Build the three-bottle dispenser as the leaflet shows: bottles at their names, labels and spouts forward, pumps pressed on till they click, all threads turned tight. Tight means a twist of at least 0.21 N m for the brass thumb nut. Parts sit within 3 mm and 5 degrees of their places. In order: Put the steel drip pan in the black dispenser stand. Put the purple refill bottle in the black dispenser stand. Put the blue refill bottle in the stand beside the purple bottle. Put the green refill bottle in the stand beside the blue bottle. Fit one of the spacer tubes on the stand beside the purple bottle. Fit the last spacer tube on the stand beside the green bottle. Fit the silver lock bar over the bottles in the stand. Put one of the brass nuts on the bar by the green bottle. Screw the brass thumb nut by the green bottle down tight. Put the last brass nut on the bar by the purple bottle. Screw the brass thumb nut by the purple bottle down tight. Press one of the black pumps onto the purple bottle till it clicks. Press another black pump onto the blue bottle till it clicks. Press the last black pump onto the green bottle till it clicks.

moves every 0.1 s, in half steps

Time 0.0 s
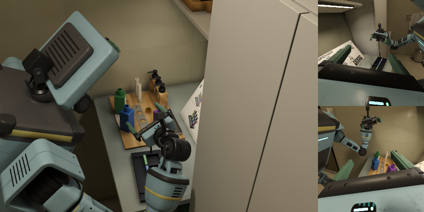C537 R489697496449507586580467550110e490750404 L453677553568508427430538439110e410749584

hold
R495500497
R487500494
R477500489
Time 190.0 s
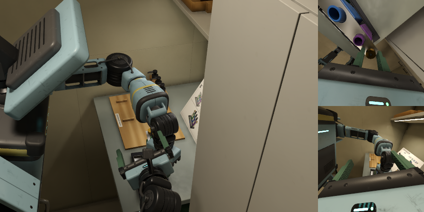C537 R491669429474507596590466527110e468718334 L508740468499600500579501439034e466674531

L500500500500482500500
L500500500500564500500
L502500499500602500500e501490497
L502500499500610500500
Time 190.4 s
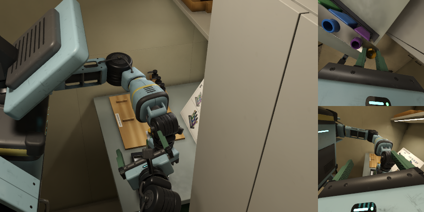C537 R491669429474507596590466527110e468718334 L507740468499600500552501415027e466673531

L502500499500610500500
L502500499500610500500
L502500499500610500500
L502500499500610500500
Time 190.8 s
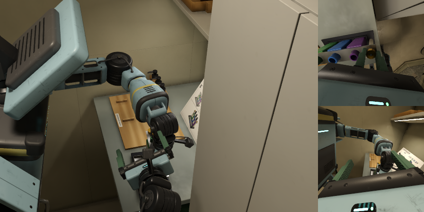C537 R491669429474507596590466527110e468718334 L507740468499600500472500404027e466673531

L502500499500610500500
L502500499500610500500
L502500499500610500500e501490497
L502500499500610500500
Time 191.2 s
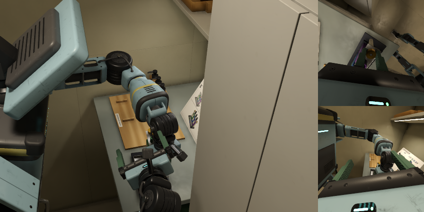C537 R491669429474507596590466527110e468717334 L507740468500600500410500457027e466672531

L502500499500610500500
L502500499500608500500
L502500499500608500500
L502500499500610500500
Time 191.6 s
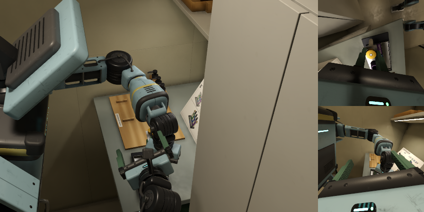C537 R491669429474507596590466527110e468717334 L507740468500600500404500527027e466671531

L502500499500610500500
L502500499500610500500
L502500499500610500500
L502500499500602500500e503492497
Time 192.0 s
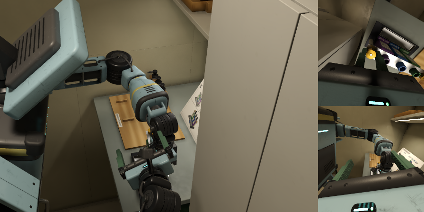C537 R491669429474507596590466527110e468717334 L507740468500600500465500594027e466671531

L502500499500564500500
hold
L499500498500504500500
hold
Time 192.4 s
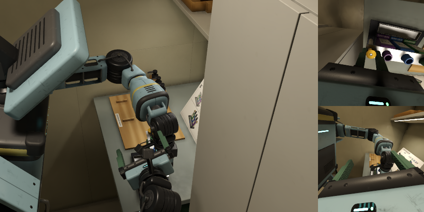C537 R491669429474507596590466527110e468718334 L508740468500600500483500599027e466670531

L499500498500504500500
L499500498500520500500
L499500498500538500500
L499500498500548500500
